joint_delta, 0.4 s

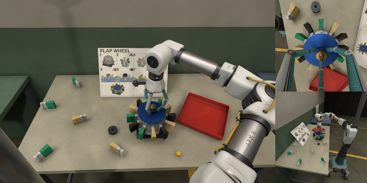R joints 110 51 -96 102 -80 94 -98, 502 -188 141, 0 0 -100, 86 -52 0, 36, tips 0 -24 198, 21 13 199, -21 11 199. Torso joints 298. Base. Camera -1 -86 752, 72 -4 -69, -5 -100 1

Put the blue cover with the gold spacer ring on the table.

R551471511460543544495485t500519494i473483489m528486490 T498
